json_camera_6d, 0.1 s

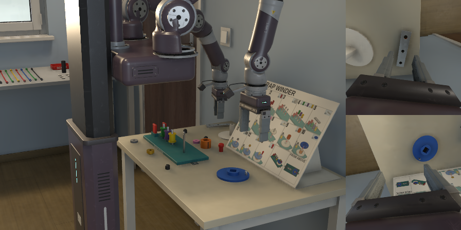R 249 54 1442, 0 96 28, -42 -26 87, 94. L 205 -3 2089, 0 96 28, -15 -27 95, 46. Base. Camera 629, 0 -96 -28
{"right": {"position": [0.249, 0.054, 1.442], "rotation": [-0.908, 0.119, -0.401, -0.418, -0.256, 0.871], "gripper": 0.094}, "left": {"position": [0.205, -0.003, 2.089], "rotation": [-0.988, 0.039, -0.147, -0.153, -0.274, 0.950], "gripper": 0.046}, "base": [0.000, 0.000, 0.000]}

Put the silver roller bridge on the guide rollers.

{"right": {"position": [0.249, 0.054, 1.443], "rotation": [-0.908, 0.118, -0.401, -0.418, -0.256, 0.871], "gripper": 0.094}, "left": {"position": [0.204, 0.007, 2.091], "rotation": [-0.988, 0.041, -0.149, -0.155, -0.274, 0.949], "gripper": 0.046}, "base": [0.000, 0.000, 0.000]}
